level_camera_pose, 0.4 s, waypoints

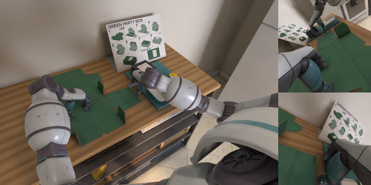R 55 763 798, -1 99 16, -25 -16 96, 55, tips 20 20 154, 30 96 154, 5 96 154. L -241 767 609, -4 100 4, -71 0 -70, 56, tips 21 -20 153, 30 -95 154, 6 -96 154. Base. Camera 1650, 7 71 70, 100 -9 0
R514691450499599516475484596055t500500500i500500500m500500500 L440692402496600504429500430056t500500500i500500500m500500500 B500500500

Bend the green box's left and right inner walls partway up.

R511691448499599516475484595055t502500499m501500500 L440695402496600504429500430057t502499500i500496501
